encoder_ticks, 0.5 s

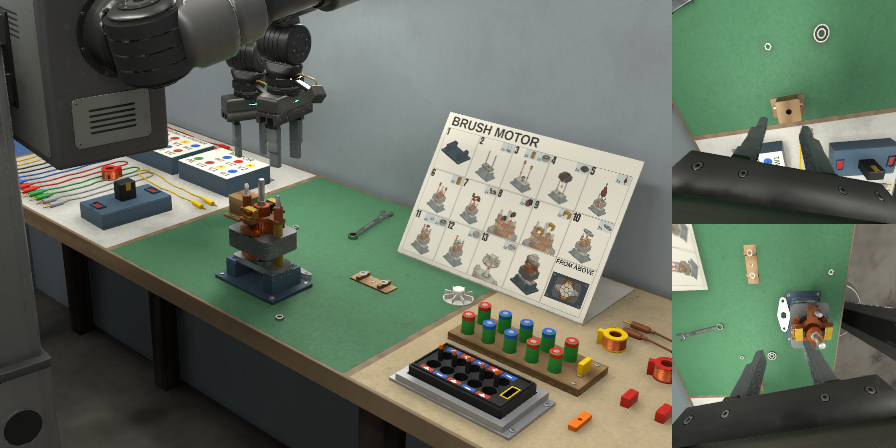R joints 103 4 -110 110 -69 6 85, 435 -40 1118, 0 -1 -100, -94 -33 0, 52. L joints 95 27 -121 94 -61 3 -128, 539 240 1032, 1 0 -100, -97 24 -1, 45. Torso joints 928. Base. Camera -483 -1360 1678, 57 72 -40, 79 -61 1
3216,2097,800,3296,1268,2113,3013,52,3133,2356,666,3115,1359,2079,593,45,928,0,0,2048

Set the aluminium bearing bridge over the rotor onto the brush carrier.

3216,2097,800,3295,1268,2113,3012,56,3133,2356,666,3115,1359,2078,593,45,928,0,0,2048
